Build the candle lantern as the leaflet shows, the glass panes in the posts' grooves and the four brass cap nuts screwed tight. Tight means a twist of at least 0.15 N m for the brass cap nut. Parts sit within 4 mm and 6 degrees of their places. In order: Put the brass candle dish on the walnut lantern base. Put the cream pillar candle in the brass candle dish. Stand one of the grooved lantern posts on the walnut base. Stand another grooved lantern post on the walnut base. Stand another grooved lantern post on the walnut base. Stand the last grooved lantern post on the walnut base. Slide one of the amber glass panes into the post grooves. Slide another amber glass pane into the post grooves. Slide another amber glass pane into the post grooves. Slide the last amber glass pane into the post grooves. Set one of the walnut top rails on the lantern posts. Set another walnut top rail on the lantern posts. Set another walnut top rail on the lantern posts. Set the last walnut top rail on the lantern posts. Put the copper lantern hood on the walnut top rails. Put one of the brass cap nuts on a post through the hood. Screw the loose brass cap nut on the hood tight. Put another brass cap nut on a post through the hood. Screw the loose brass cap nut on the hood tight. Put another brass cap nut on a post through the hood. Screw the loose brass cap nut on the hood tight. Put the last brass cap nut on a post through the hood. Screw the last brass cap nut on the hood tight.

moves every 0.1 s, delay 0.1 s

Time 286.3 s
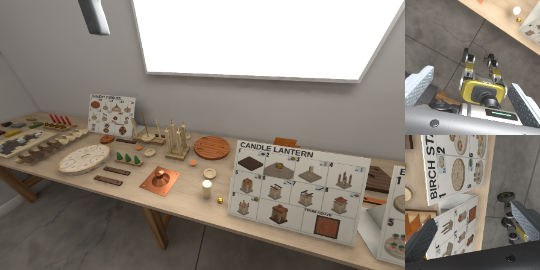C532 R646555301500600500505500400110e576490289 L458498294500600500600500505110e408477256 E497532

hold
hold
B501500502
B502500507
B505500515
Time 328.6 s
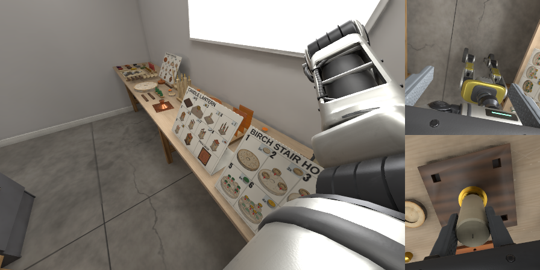C540 R622616341500600500558500418039e567514332 L430496263500600500582500557110e408475203 E465540

R500505500
R500504500
R500504500
R500504500
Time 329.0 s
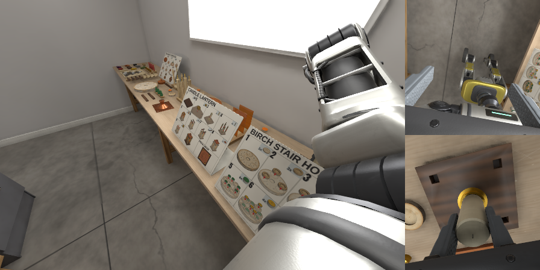C540 R622618341500600500558500418039e568515332 L430496263500600500582500557110e408475203 E465540

R500505500
R500505500
R500503500
R500501500
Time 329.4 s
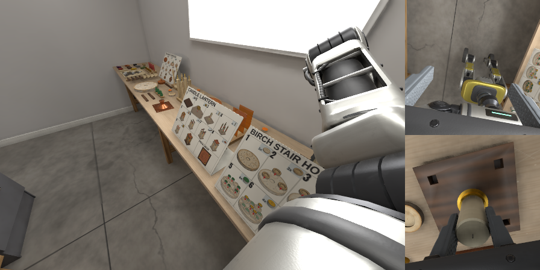C540 R622620341500600500558500419039e569516332 L430496263500600500582500557110e408475203 E465540

hold
hold
R500501500500500500520
hold
hold
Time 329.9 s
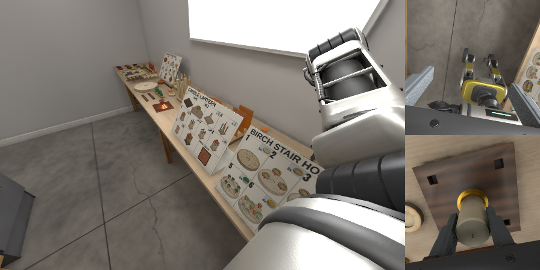C540 R622620341500600500558500419059e569516332 L430496263500600500582500557110e408475203 E465540

hold
R500492499
R500479500
R499465501
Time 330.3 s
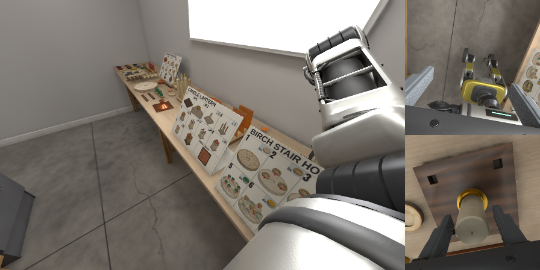C540 R622616341500600500558500418059e567514332 L430496263500600500582500557110e408475203 E465540

R498453501
R495448502
R492447505
R486450510
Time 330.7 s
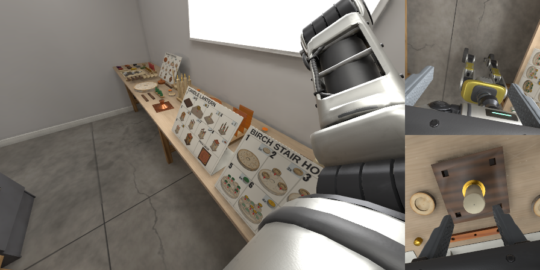C540 R620595342501600500558500419059e558503330 L430496263500600500582500557110e408475204 E465540

R478455515500501501500
R470462520
R463471524
R461482525
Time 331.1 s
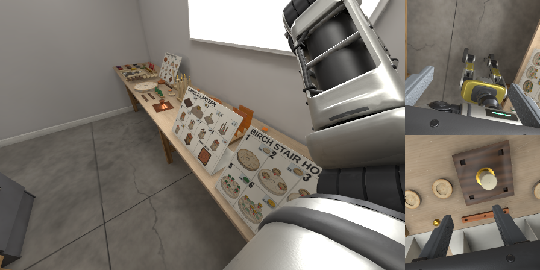C540 R607578350500600501557501418059e544496328 L430496263500600500582500557110e408475204 E465540

R462492524
R472498518
R486500509
hold
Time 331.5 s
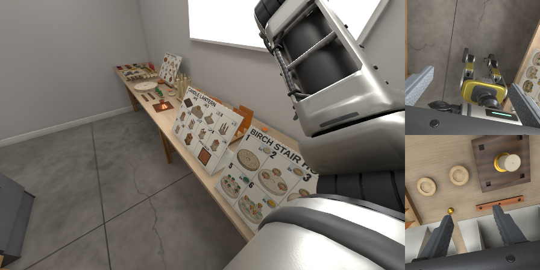C540 R596576357500600500557500418059e534497328 L430496263500600500582500557110e408475203 E465540

hold
hold
B502500500
B506500500
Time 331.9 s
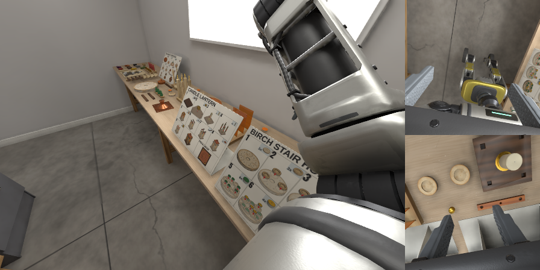C540 R596576358500600500557500418059e534497328 L430496263500600500582500557110e408475204 E465540

B512500500
B518500500
B524500501
B530500501
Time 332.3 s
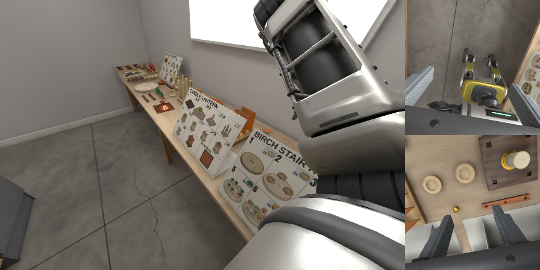C540 R596576358500600501557501418059e534497328 L430496263500600500582500557110e408475204 E465540

B536500501
B542500500
B547500500
B551500501
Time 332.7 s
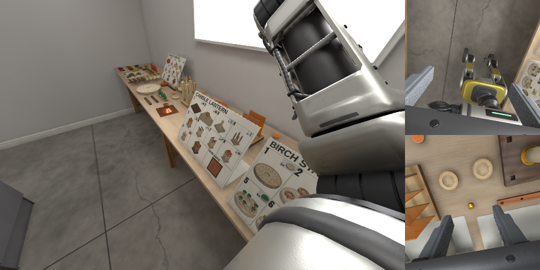C540 R596576358500600501557501418059e534497328 L430496263500600500582500557110e408475204 E465540

B555500501
B559500501
B563500501
B566500501
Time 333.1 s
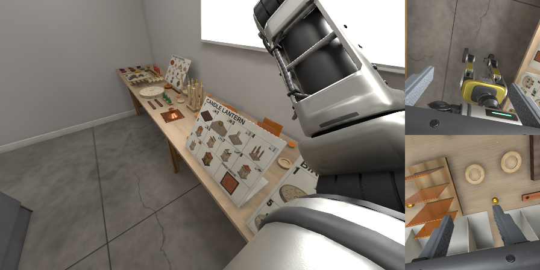C540 R596576358500600500557501418059e534497328 L430496263500600500582500557110e408475204 E465540

B568500501
B570500501
B572500501
B573500501
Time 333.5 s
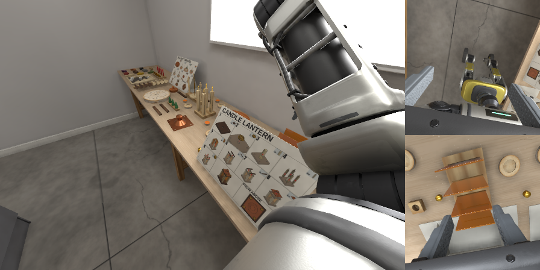C540 R596576358500600500557501418059e534497328 L430496263500600500582500557110e408475204 E465540

B574500502
B574500502
B573500501
B571500501
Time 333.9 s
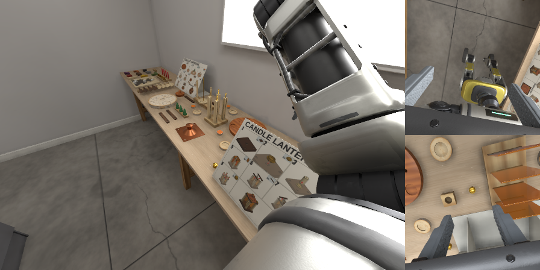C540 R596576357500600500557500418059e535497328 L430496263500600500582500557110e408475203 E465540

B570501501
B568501501
B566500501
B562500501
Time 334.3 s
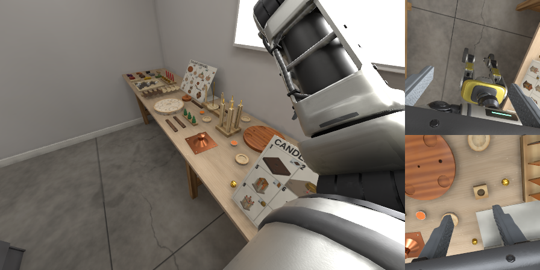C540 R596576357500600500557500418059e535497328 L430496263500600500582500557110e408475203 E465540

B559500501
B555500501
B551500501
B545500501
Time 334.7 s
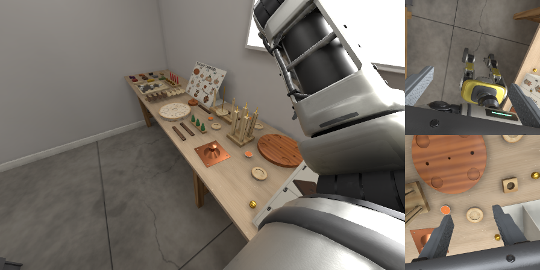C540 R596576357500600500557500418059e535497328 L430496263500600500582500557110e408475203 E465540

B540500500
B535500500
B530500500
B524500501
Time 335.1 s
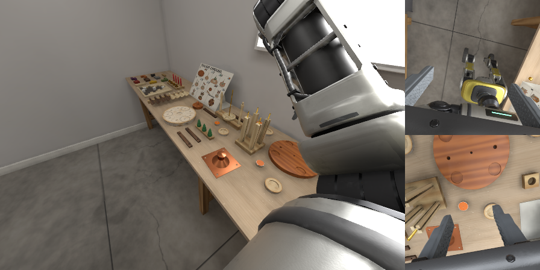C540 R596576357500600500557500418059e535497328 L430496263500600500582500557110e408475203 E465540

B517500501
B511500500
hold
hold
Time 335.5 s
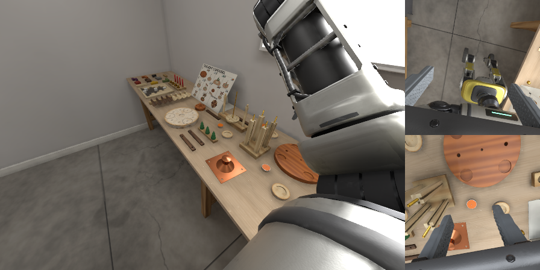C540 R596576357500600500557500418059e535497328 L430496263500600500582500557110e408475203 E465540

hold
hold
hold
R489500508500500500486
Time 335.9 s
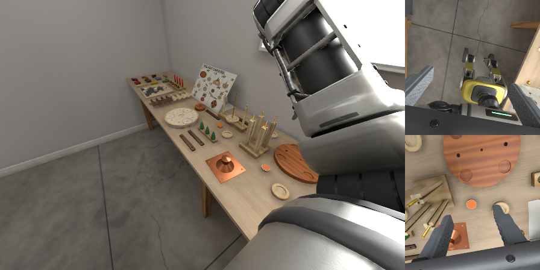C540 R596576357500600500557500418059e535497328 L430496263500600500582500557110e408475203 E465540

R477500515
R466500522
R460500526500501500500
R458502527
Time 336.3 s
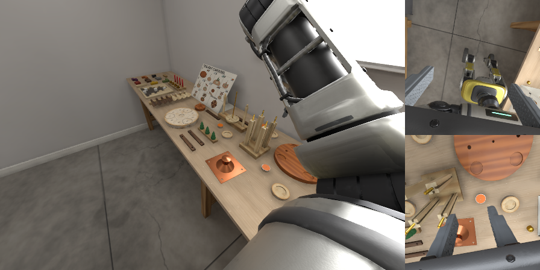C540 R582576366500600500557500418045e526499327 L430496263500600500582500557110e408475203 E465540

R461505524499501500500
R475512516
R489518507
R498514502
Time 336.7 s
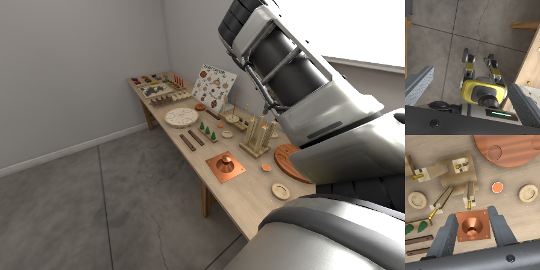C540 R571580373500600499556499417045e520504328 L430496263500600500582500557110e408475203 E465540

R500505500501500500500
hold
hold
R500510500
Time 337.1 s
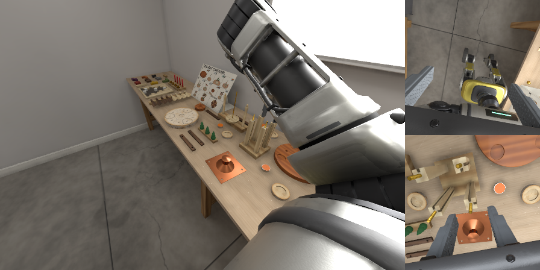C540 R571582373500600500556500417045e520505328 L430496263500600500582500557110e408475204 E465540

R500521501
R500529501
R499533501
R499530501
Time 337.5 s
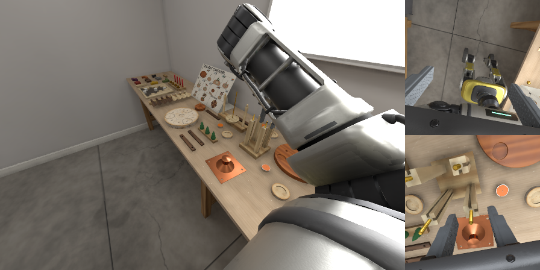C540 R571593374500600500556500417045e520510330 L430496263500600500582500557110e408475203 E465540

R500524501
R500516500
R500510500
R499505500
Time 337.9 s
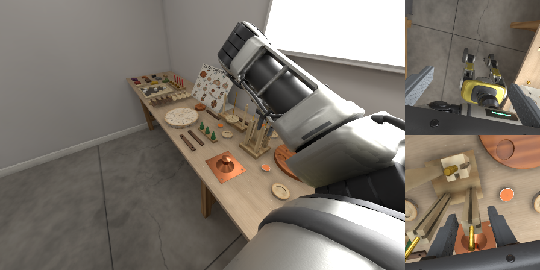C540 R571601374500600500556500417045e521515332 L430496263500600500582500557110e408475203 E465540

hold
hold
R500499500500500500460
R500499500500500500460
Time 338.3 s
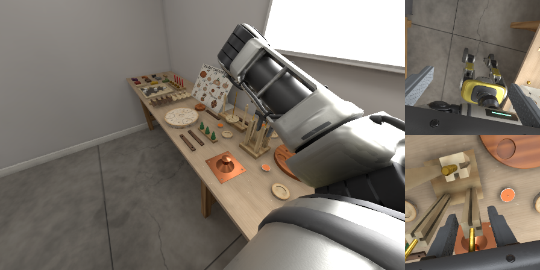C540 R570601374500600500556500417028e521515332 L430496263500600500582500557110e408475203 E465540

R500500500500500500473
hold
R500499500
R500494500
R500487500
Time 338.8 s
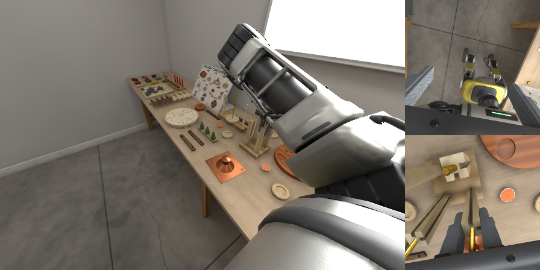C540 R570600374500600500556500417022e521514332 L430496263500600500582500557110e408475203 E465540

R500478500e500485495
R500469500
R500457500
R500450500500499500500
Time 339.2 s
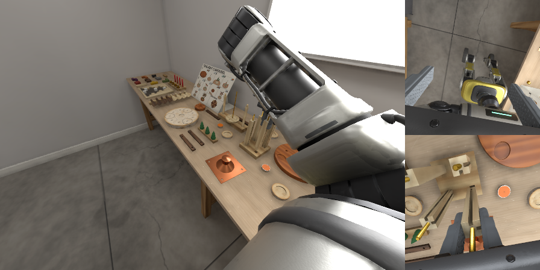C540 R570587374500600500556500417022e520507329 L430495263500600500582500557110e408475203 E465540

R502447499
R504446496
R507447493
R511449489
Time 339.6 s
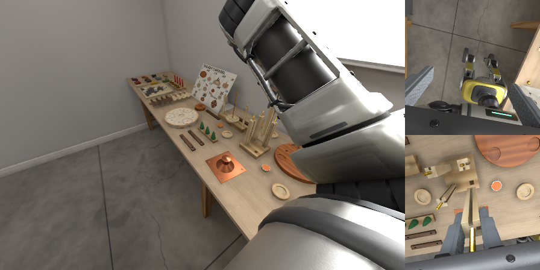C540 R572564372500600501557500418022e520497324 L430496263500600500582500557110e408475203 E465540

R518455483
R525463477
R529477473499499500500e515481491
R528489473
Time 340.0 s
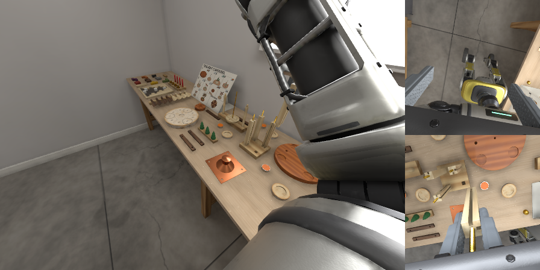C540 R582548363500600500557500418022e525488319 L430496263500600500582500557110e408475204 E465540

R517496483
R505499494
R500500500
hold
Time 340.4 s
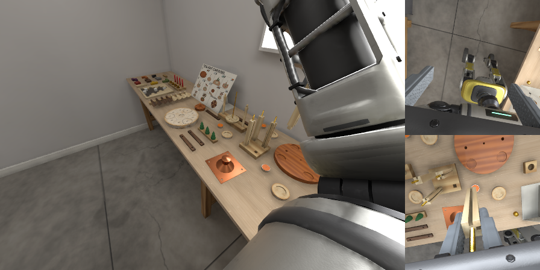C540 R586547359500600500558500418022e527486318 L430496263500600500582500557110e408475203 E465540

B499500500
B496500500
B492500500
B485500500
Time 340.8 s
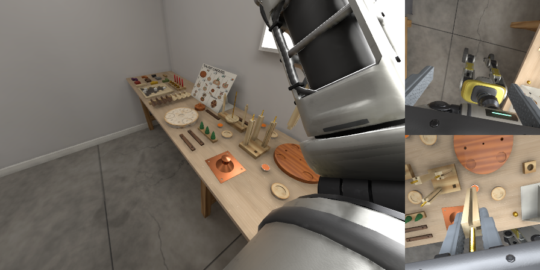C540 R586547359500600500558499418022e527486318 L430496263500600500582500557110e408475203 E465540

B479500500
B473500499
B467500499
B461500499
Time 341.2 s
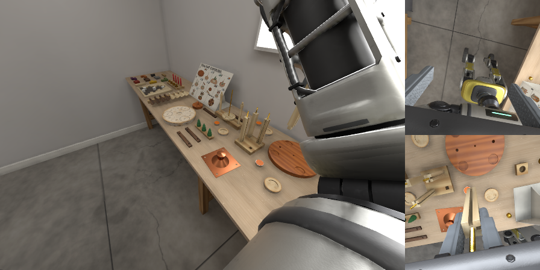C540 R586547359500600500558499418022e527486318 L430496263500600500582500557110e408475203 E465540

B456500500
B451500500
B447500499
B443500499
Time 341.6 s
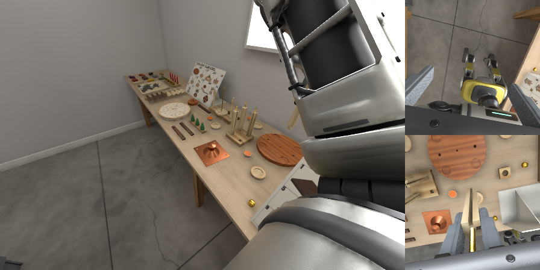C540 R586547359500600500558499418022e527486318 L430496263500600500582500557110e408475203 E465540

B439500499
B436500499
B433500499
B431500499
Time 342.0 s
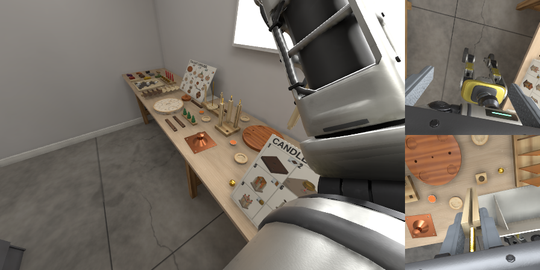C540 R586547359500600500558500418022e527486318 L430496263500600500582500557110e408475203 E465540

B429500499
B427500499
B426500499
B426500499
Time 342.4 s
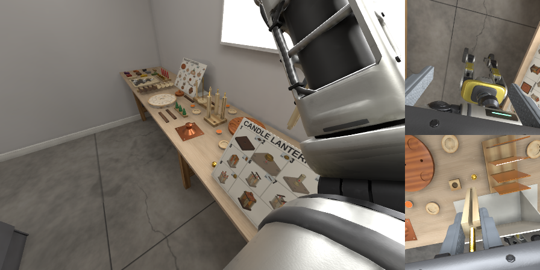C540 R586547359500600500558500418022e527486318 L430496263500600500582500557110e408475203 E465540

R500500500 B427500499
B428500499
B429500499
B430500499
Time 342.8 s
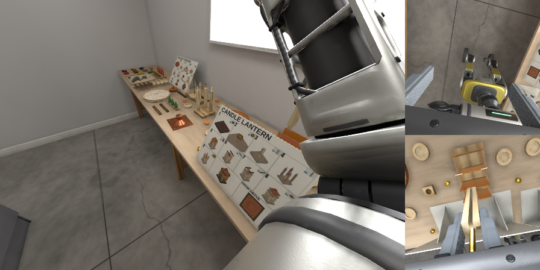C540 R586547359500600500558500418022e527486318 L430496263500600500582500557110e408475203 E465540

B432500499
B436500499
B439500499
B443500500
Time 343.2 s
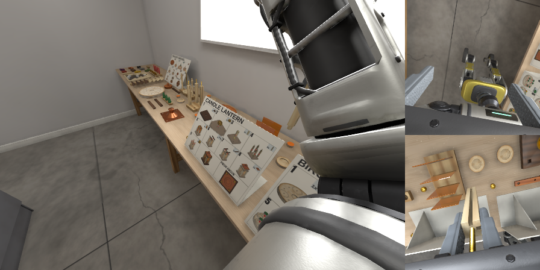C540 R586547359500600500558500418022e527486318 L430496263500600500582500557110e408475204 E465540

B447500500
B452500499
B456500499
B462500499
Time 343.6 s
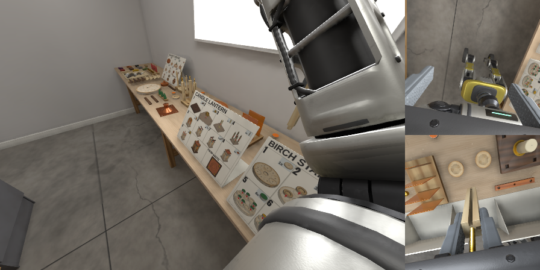C540 R586547359500600500558500418022e527486319 L430496263500600500582500557110e408475204 E465540

B467500500
B473500500
B479500500
B485500499
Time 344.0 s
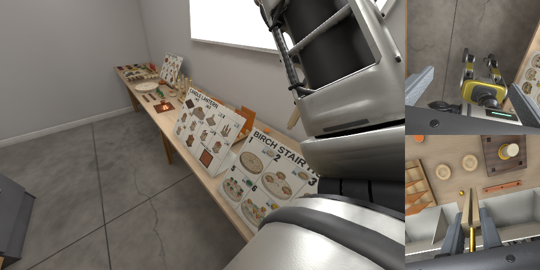C540 R586547359500600500558500418022e527486319 L430496263500600500582500557110e407475204 E465540

B491500500
hold
hold
hold
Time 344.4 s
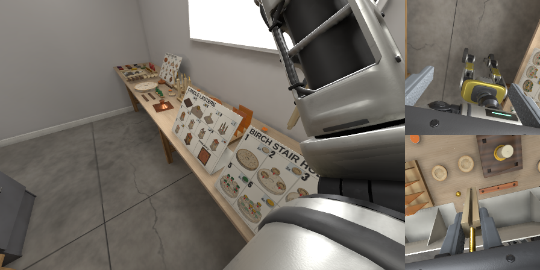C540 R586547359500600500558500418022e527486318 L430496263500600500582500557110e408475203 E465540

hold
hold
R510501490
R520504480
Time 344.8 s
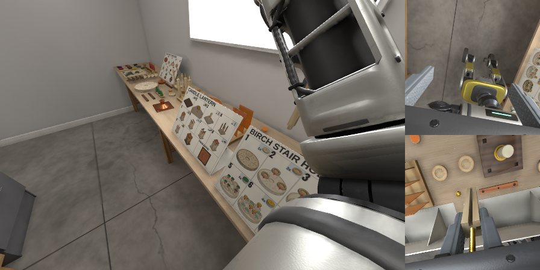C540 R588547357500600500558499418022e528486318 L430496263500600500582500557110e408475203 E465540

R526514473
R527526472
R523538477
R516546484
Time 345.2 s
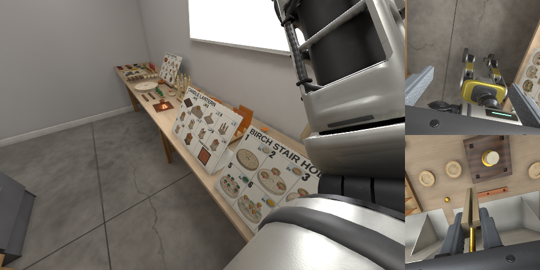C540 R598558346500600500558500418022e534486320 L430496263500600500582500557110e408475204 E465540

R510550490
R506552494e516512511
R503552497e517513511
R501549499e515516512
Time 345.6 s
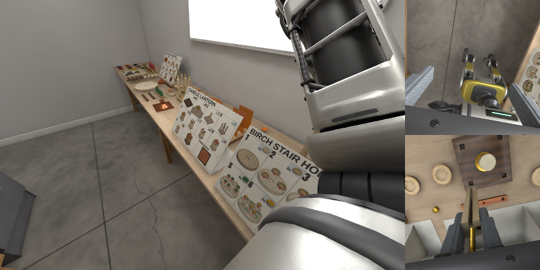C540 R602580343500600499558500418022e541491325 L430496263500600500582500557110e408475203 E465540

R500539500e512515510
R500528500501500500500e509511507
R500515500
hold
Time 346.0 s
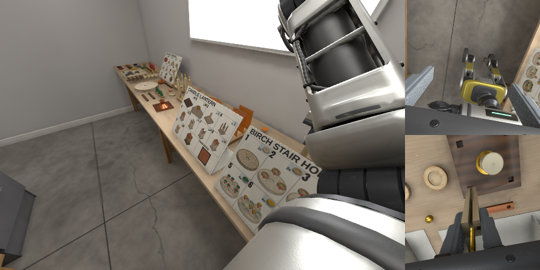C540 R602594343500600500558500418022e545497328 L430496263500600500582500557110e408475203 E465540

hold
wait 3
R499501501
R498502502
R498503502
